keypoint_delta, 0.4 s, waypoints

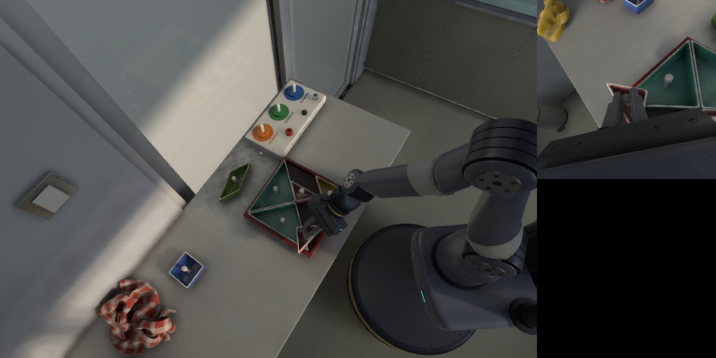R 7 895 239, -63 70 -34, -47 0 88, 15. Base. Camera 1006, -10 90 42, 99 11 0

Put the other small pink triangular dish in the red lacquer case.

R519510541511500491519500462 B500500500
